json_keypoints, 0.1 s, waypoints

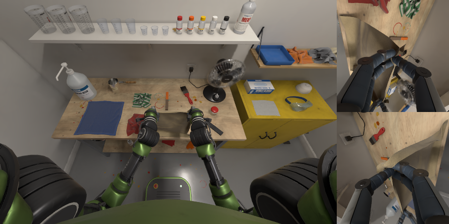R 502 -132 1171, 64 8 -77, -77 14 -62, 0, tips 0 -5 144, 12 4 147, -12 5 147. L 503 78 1171, 63 -8 -77, 77 14 62, 0, tips 0 7 145, 12 -3 147, -12 -4 147. Base. Head 0 58. Camera 101 0 1836, 53 0 -85, 0 -100 0
{"right": {"points": [426.1, -142.4, 1263.3, 510.1, -133.7, 1177.5, 494.7, -131.0, 1165.0], "thumb": [0.0, -5.1, 144.4], "index": [11.5, 3.9, 146.6], "middle": [-11.5, 4.8, 146.7]}, "left": {"points": [426.7, 88.4, 1262.8, 510.5, 79.6, 1176.7, 495.0, 76.9, 1164.3], "thumb": [0.0, 6.6, 144.8], "index": [11.5, -3.3, 146.6], "middle": [-11.5, -3.7, 147.2]}, "base": [0.0, 0.0, 0.000], "head": [0.001, 1.013]}

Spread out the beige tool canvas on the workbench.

{"right": {"points": [487.8, -142.4, 1231.5, 560.5, -134.5, 1135.8, 543.5, -131.8, 1125.3], "thumb": [0.0, 25.0, 123.4], "index": [11.5, -21.4, 131.8], "middle": [-11.5, -22.0, 131.0]}, "left": {"points": [487.7, 88.4, 1230.9, 560.7, 80.8, 1135.5, 544.0, 78.0, 1125.0], "thumb": [0.0, -24.3, 123.6], "index": [11.5, 22.2, 131.0], "middle": [-11.5, 23.8, 130.6]}, "base": [0.4, 0.1, 0.000], "head": [-0.007, 1.011]}
